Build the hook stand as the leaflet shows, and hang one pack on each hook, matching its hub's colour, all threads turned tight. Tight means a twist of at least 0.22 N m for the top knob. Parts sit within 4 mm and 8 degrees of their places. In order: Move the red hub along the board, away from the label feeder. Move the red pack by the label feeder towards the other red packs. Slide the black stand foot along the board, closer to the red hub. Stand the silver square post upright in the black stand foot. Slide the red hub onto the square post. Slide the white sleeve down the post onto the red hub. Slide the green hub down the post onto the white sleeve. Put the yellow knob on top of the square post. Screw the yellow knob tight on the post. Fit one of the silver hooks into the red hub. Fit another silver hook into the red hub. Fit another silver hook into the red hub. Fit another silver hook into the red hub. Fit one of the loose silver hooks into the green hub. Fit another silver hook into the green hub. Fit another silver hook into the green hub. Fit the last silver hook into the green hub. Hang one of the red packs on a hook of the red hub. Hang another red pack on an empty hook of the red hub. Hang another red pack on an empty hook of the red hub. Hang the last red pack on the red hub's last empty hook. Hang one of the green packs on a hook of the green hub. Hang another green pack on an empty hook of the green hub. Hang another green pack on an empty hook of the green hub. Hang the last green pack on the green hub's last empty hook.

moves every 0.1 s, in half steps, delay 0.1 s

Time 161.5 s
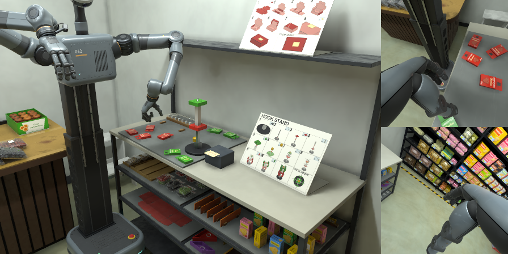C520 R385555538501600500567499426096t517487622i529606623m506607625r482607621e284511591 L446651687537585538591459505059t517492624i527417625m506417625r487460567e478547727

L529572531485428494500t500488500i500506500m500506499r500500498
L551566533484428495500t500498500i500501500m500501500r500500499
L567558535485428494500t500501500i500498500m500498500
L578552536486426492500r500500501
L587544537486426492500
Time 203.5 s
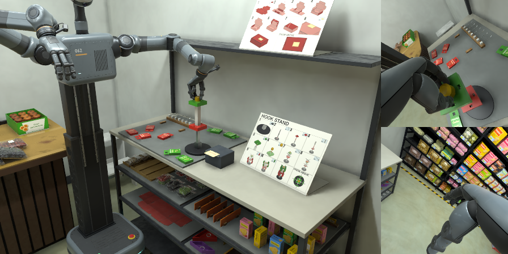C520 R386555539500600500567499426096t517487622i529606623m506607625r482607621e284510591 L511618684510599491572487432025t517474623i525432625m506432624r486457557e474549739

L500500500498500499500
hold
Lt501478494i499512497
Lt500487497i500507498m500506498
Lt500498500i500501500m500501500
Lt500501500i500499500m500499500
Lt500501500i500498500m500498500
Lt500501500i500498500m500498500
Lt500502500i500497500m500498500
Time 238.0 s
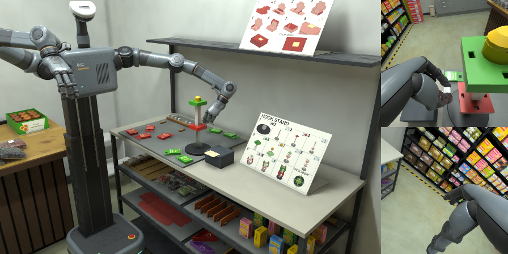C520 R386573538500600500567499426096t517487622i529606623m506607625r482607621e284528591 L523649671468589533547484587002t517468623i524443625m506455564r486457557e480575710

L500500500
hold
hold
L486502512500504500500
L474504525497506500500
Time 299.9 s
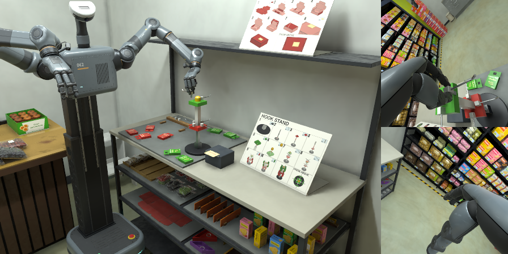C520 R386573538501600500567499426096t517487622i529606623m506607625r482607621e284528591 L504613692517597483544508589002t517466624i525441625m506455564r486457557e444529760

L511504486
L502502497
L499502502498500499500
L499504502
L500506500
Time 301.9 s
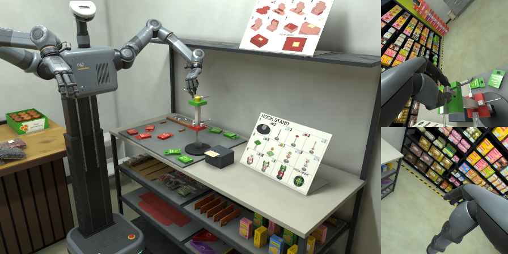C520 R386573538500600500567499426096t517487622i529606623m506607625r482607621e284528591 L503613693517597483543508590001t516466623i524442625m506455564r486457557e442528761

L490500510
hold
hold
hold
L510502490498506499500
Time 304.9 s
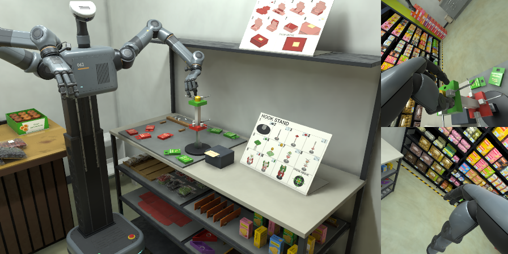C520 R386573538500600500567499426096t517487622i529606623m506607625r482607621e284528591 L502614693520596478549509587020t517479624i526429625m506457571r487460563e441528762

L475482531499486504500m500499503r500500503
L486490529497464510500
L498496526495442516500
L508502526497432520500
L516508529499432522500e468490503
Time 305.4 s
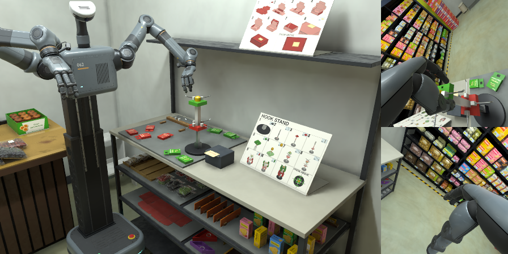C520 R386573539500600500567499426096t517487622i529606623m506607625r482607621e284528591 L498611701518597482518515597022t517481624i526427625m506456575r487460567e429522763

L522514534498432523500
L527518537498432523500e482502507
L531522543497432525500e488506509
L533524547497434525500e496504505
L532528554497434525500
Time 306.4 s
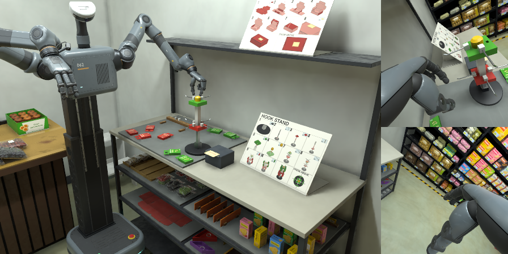C520 R386573538501600500567499426096t517487622i529606623m506607625r482607621e284528591 L512625728491598480409501541022t517481624i526427625m506456575r487460567e429522763

L516546579494432521500
L509548582494432521500
L504550585496432519500
L497552585497432518500
L491550586498430516500
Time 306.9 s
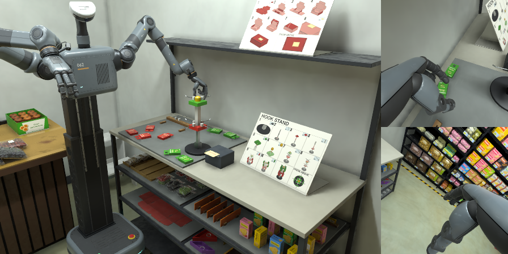C520 R386573538501600500567499426096t517487622i529606623m506607625r482607621e284528591 L515638750490594467404482479022t517481624i526427625m506456575r487460567e434526763

L484550585501430516500
L477550585504430515500
L470550580504430515500
L466550577504430515500e520518503
L461548576505430516500
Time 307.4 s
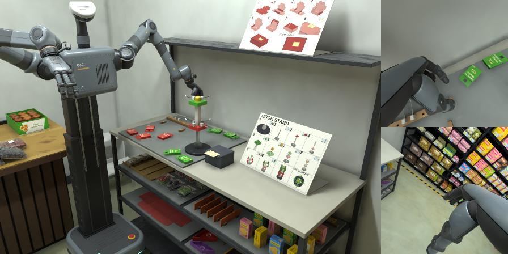C520 R386573539501600500567499426096t517487622i529606623m506607625r482607621e284528591 L509652773500593463441470425022t517481624i526427625m506456575r487460567e436532766

L456546569508432516500
L452546564508432516500
L449544559508430516500
L447540555510430517500
L447538548512432517500
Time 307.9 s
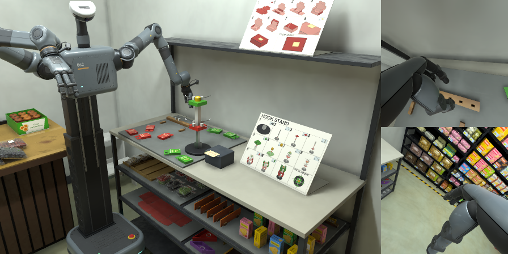C520 R386573538501600500567499426096t517487622i529606623m506607625r482607621e284528591 L496664792509596472504471404022t517481624i526427625m506456575r487460567e445537764

L447538541512432517500
L449538532512432517500
L454536525514432515500
L458534519515432516500
L466534512517434518500
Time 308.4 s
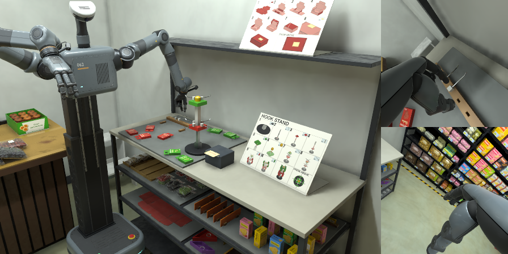C520 R386573539501600500567499426096t517487622i529606623m506607625r482607621e284528591 L482674802508599489565486425022t517481624i526427625m506456575r487460567e457548759

L478530503514446515500
L490522497512462511500e526546482
L497512498505480506500
hold
L500500500500500500500
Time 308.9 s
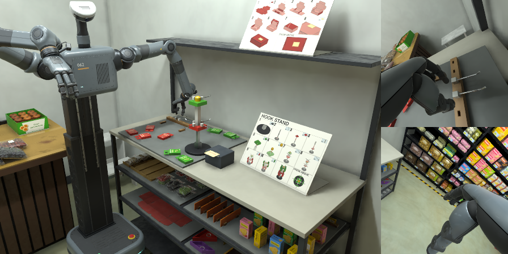C520 R386573538500600500567499426096t517487622i529606623m506607625r482607621e284528591 L478680803500600500588500453022t517481624i526427625m506456575r487460567e464558755

hold
hold
L500514500t500496500i500504500
L499530502t500494500i500506500
L500538503t500494500
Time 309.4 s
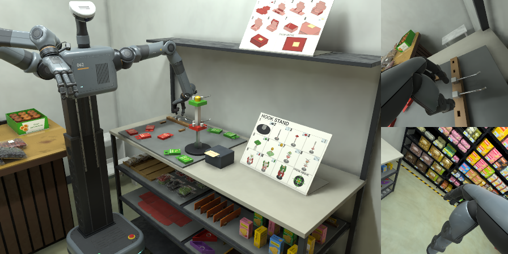C520 R386573538501600500567499426096t517487622i529606623m506607625r482607621e284528591 L477682803500600500588500453020t517479624i526429625m506456575r487460567e465561754

L500536503t500495500i500506500
L500530500t500495500i500506500
L497524500t500496500i500506500
L500514500t500496500i500506500
Lt500495500i500506500
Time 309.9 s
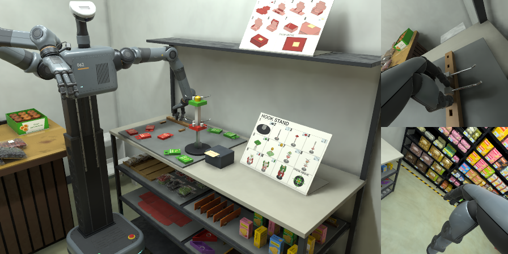C520 R386573539500600500567499426096t517487622i529606623m506607625r482607621e284528591 L477690803500600500588500453008t517471624i525438625m506456575r487460567e467568752

Lt500495500i499506500
L500502500t500495500i500507500
Lt500496499i499506498
Lt501490496i499510495m500500498r500500498
L503500500t502484494i499515492m500500497r500500497
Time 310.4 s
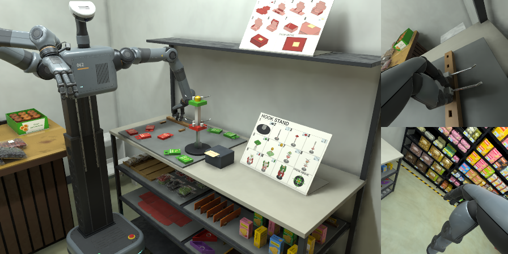C520 R385573538501600500567499426096t517487622i529606623m506607625r482607621e284528591 L477690804500600500588500453003t516469624i524443626m506456575r487460567e467568752

L503484500t503483494i499515493
L502464501500502500500i499515494m500500497r500500497
L504450495500508500500i499516494m500500497r500500497
L511442488499514502500m500500497
L529434471499526504500m500500497r500500497
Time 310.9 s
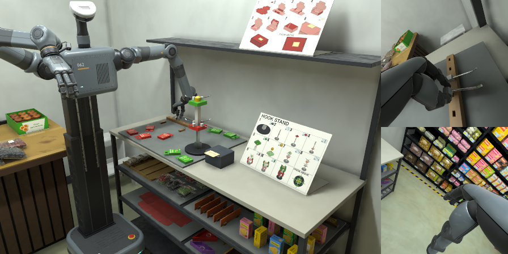C520 R386573539500600499567499426096t517487622i529606623m506607625r482607621e284528591 L478682803500600500586500449000t515467623i524443625m506456570r487460562e464558755

L547430453500536507500
L558434439501538508500m500500497r500499497
L563442432504538508500
L567448427502536507500i499516493m500500497r500499498
L568452426502536507500
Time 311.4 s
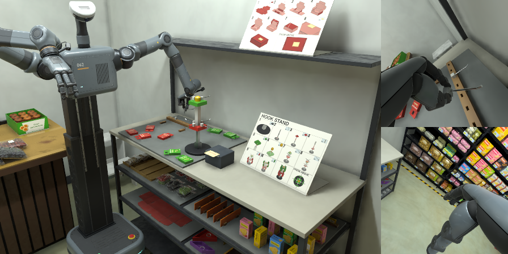C520 R386573539500600500567499426096t517487622i529606623m506607625r482607621e284528591 L492665789494600502566506425000t515467623i524443625m506456566r487459558e458547758

L569454424504534505500
L567456423505534504500t505485495m500499499r500499499
L566458422503534502500
L567458423503532502500
L566460422504532501500
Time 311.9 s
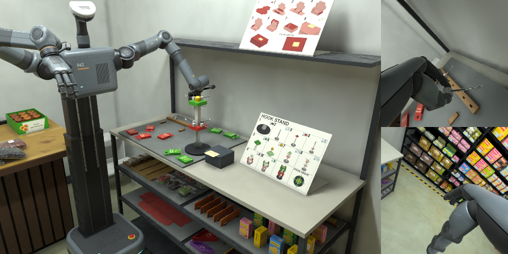C520 R386573539500600500567499426096t517487622i529606623m506607625r482607621e284528591 L510652769491599508538511408001t516467623i524444625m506455564r486458557e460547756

L566462422503532500500
L566460422504532498500
L564460421502530497500
L561460418501530496500
L558460419501532496500
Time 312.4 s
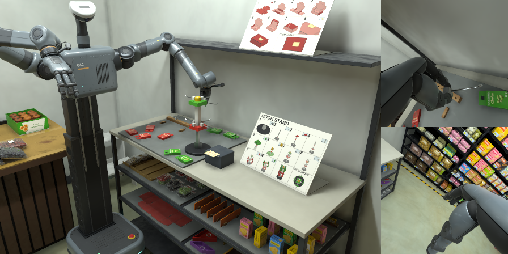C520 R386573539500600500567499426096t517487622i529606623m506607625r482607621e284528591 L528641747495599513510514401001t516467623i524444625m506455564r486457557e465550751

L556458417501532496500e523504470
L554458418501530496500
L552458414498530496500
L547460413496530495500
L540458410495530494500
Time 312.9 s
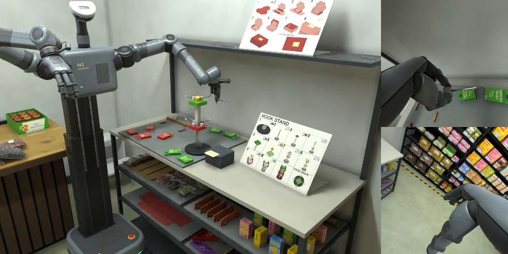C520 R386573538500600500567499426096t517487622i529606623m506607625r482607621e284528591 L543630725503599513482514403001t516467623i524444625m506455564r486457557e471551743

L532458407495530494500
L523458405495528496500
L513458402494526498500
L500462400493516500500e513496465
L485466399492506501500t506485496e516492455
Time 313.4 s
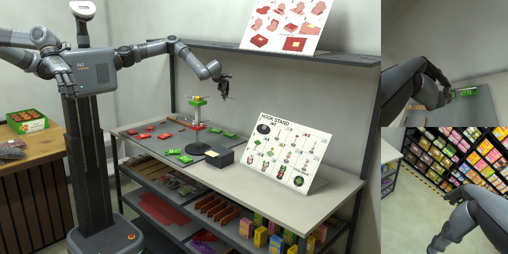C520 R386573539500600500567499426096t517487622i529606623m506607625r482607621e284528591 L550619699508599507458510410001t516467623i524444625m506455564r486457557e475551735

L466468405493502502500e515492456
L450474410494502505500e512496464
L432480424495502506500
L418484439497502508500
L412494467497500508500
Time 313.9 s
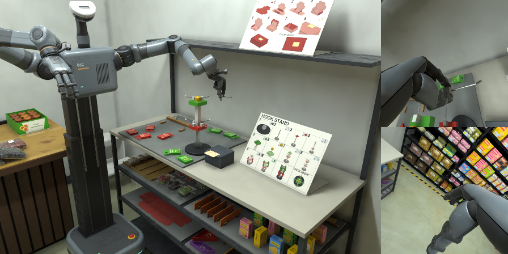C520 R386573538500600500567499426096t517487622i529606623m506607625r482607621e284528591 L538612674505600502456504410002t518468624i524444625m506455564r486457557e477550727

L414500491497500508500
L437504508
L464504515t503484495
L483504512500500503500
L496502505
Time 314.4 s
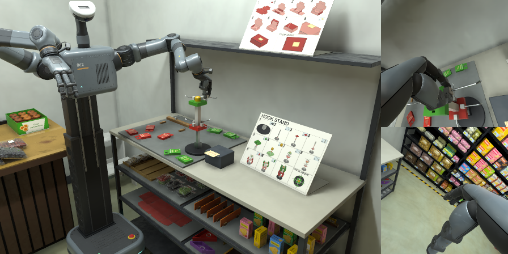C520 R385573539500600500567499426096t517487622i529606623m506607625r482607621e284528591 L521612673501600500455500410002t517468624i524444625m506455564r486457557e475548733

hold
hold
L488502513
L474506528497502500500
L472506531496504499500
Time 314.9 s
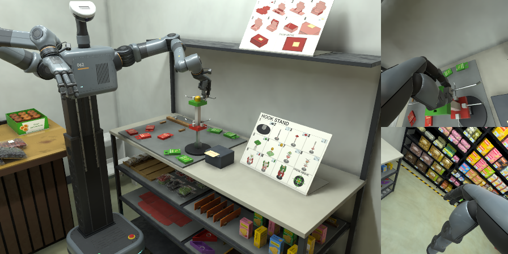C520 R386573538500600500567499426096t517487622i529606623m506607625r482607621e284528591 L519613675500600500455500411002t517468624i524444625m506455564r486457557e473547736

L477504528
L485504516
L495504504500500500500
L501504498
L501506498
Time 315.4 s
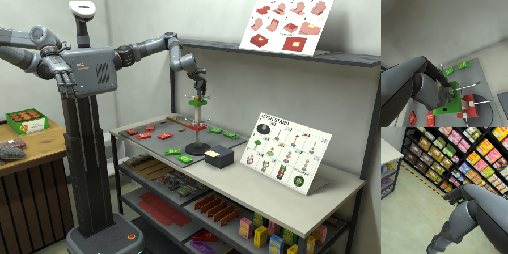C520 R386573539500600499567499426096t517487622i529606623m506607625r482607621e284528591 L515614680501600498454499411002t517468624i524444625m506455564r486457557e471547740

L500506500
L499506502
L499508502
L500510500
hold
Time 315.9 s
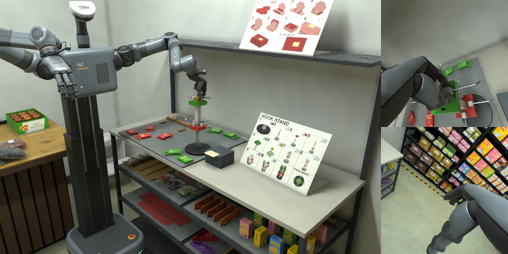C520 R385573539501600499567499426096t517487622i529606623m506607625r482607621e284528591 L515615679502600498454499411002t517468624i524444625m506455564r486457557e471547740

hold
hold
hold
hold
hold
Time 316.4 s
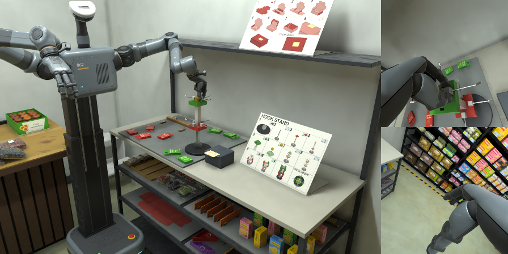C520 R386573539500600500567499426096t517487622i529606623m506607625r482607621e284528591 L515616679501600498454499411002t517468624i524444625m506455564r486457557e471547740

hold
hold
hold
L500510500t502491498i499509497
L502520501t500499500i500501500
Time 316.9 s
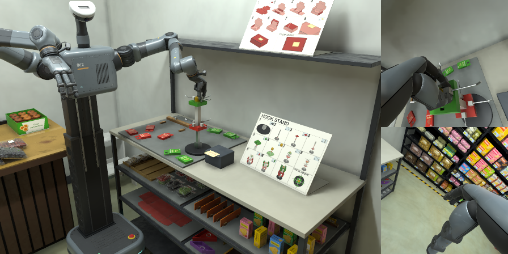C520 R386573538501600500567499426096t517487622i529606623m506607625r482607621e284528591 L515616679501600498454499411002t517468624i524444625m506455564r486457557e471547740

L502518501t500501500i500499500
L500508500t500501500i500499500
Lt500502500i500498500
L498498499t500502500i500497500
L505484494t501508499i501490499m500501504r500501503
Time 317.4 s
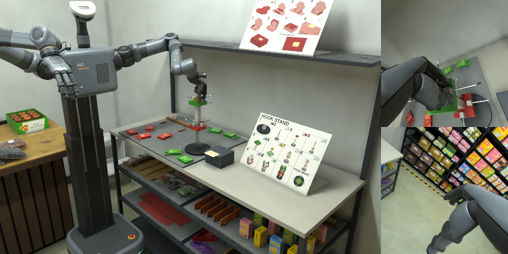C520 R386573538501600500567499426096t517487622i529606623m506607625r482607621e284528591 L515619679501600498454499411006t516470624i525441625m506455564r486457557e472548739

L515470486t500512499i501485499m500501507r500501505
L523470475t500508500i501488500m500502508r500501505
L529478467m500500506r500501506
L535482469500504500500m500500504r500501505e513500470
L541484478498510499500m500499503r500501504e507496480
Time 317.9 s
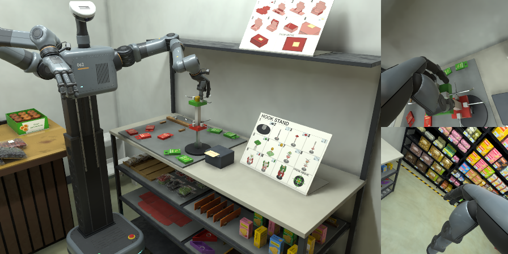C520 R386573539500600499567499426096t517487622i529606623m506607625r482607621e284528591 L521613674501600498453499411022t516480624i526427625m506457572r487459563e474548733

L555492513496520495500
L569504554493530492500r500500501
L570514584492532494500
L562518598492532494500
L552522604494530495500
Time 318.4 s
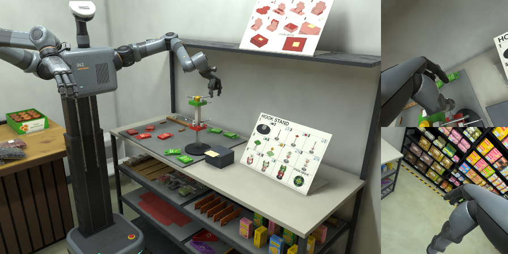C520 R386573538501600500567499426096t517487622i529606623m506607625r482607621e284528591 L537613684503600493435497424022t517480624i526427625m506456575r487460566e468546745

L544524602495528496500
L535526603495526496500
L528528606495526496500
L522530608497526498500
L515532611498524499500e457488535
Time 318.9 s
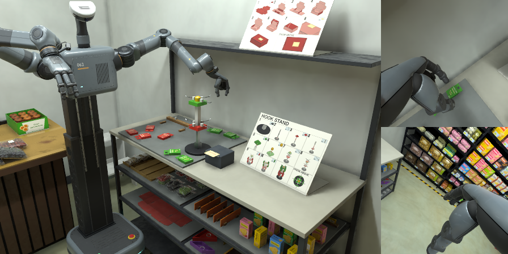C520 R386573538501600500567499426096t517487622i529606623m506607625r482607621e284528591 L547620712503599488418496444022t517480624i526427625m506456575r487460566e456542758

L505534611498522499500
L500536607498522499500
L488538606500522500500
L481536603500522500500
L472538601500520500500
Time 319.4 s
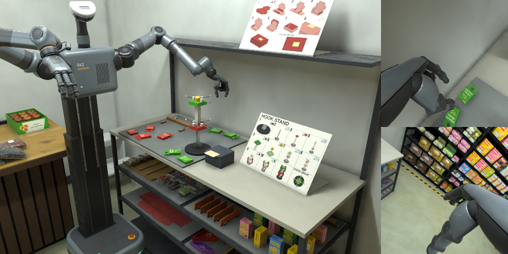C520 R386573539500600500567499426096t517487622i529606623m506607625r482607621e284528591 L547630741500599487407495463022t517480624i526427625m506456575r487460566e447539764

L466540599502520501500
L458542596502520501500
L456540589502520501500e485496506
L461530566500516500500e492498504
L471520543500510500500e500494497
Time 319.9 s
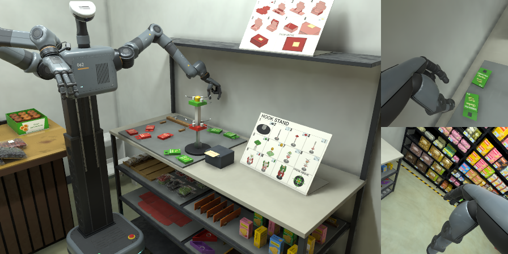C520 R386573539501600500567499426096t517487622i529606623m506607625r482607621e284528591 L536641766497599488402495481022t517480624i526427625m506456575r487460566e443537765

L474516535502508501500e511486486
L475518531500508500500e522484477
L472522534500508500500e524490478
L456532549500512503500
L438538566499518502500
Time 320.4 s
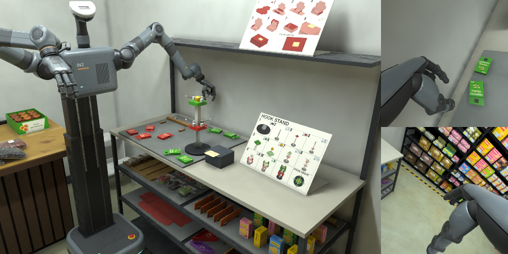C520 R386573538500600500567499426096t517487622i529606623m506607625r482607621e284528591 L530645775496599489401495488022t517480624i526427625m506456575r487460566e446534762

L425542574497520500500
L422544572497520500500
L419544565497522500500
L417544561497522500500
L417546558496522502500
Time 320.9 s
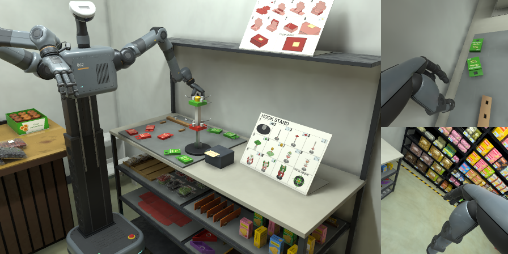C520 R385573539501600500567499426096t517487622i529606623m506607625r482607621e284528591 L508658795493599488401494509022t517480624i526427625m506456575r487460566e453543761

L414548556495522504500
L412548552495524504500e519582512
L411550549493526502500e502586517
L409552545493526502500
L417552535492526504500
